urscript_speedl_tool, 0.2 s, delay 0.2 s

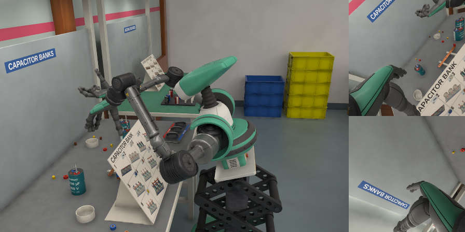R -416 354 1439, -69 -72 -10, -71 70 -8, 96, tips 15 -12 123, 23 106 124, 6 106 125, -10 40 67, -21 39 59. L -254 440 1031, 0 100 1, 88 1 -47, 96, tips 15 12 123, 21 -106 124, 4 -106 125, -13 -107 122, -28 -104 102. Base. Camera 784, -1 36 93, 100 3 0

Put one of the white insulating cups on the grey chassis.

speedl(in_tool([0.326, 0.187, 0.052, -0.37, 2.06, 1.30]), a=5) # right
rq_move(0) # right
set_thumb([0.000, 0.000, 0.000]) # right
set_index([0.000, 0.000, 0.000]) # right
set_middle([0.000, 0.000, 0.000]) # right
set_ring([0.000, 0.000, 0.000]) # right
set_little([0.000, 0.000, 0.000]) # right
speedl(in_tool([0.000, 0.000, 0.000, 0.00, 0.00, 0.00]), a=5) # left
rq_move(0) # left
set_thumb([0.000, 0.000, 0.000]) # left
set_index([0.000, 0.000, 0.000]) # left
set_middle([0.000, 0.000, 0.000]) # left
set_ring([0.000, 0.000, 0.000]) # left
set_little([0.000, 0.000, 0.000]) # left
set_base([0.000, 0.000, 0.00])
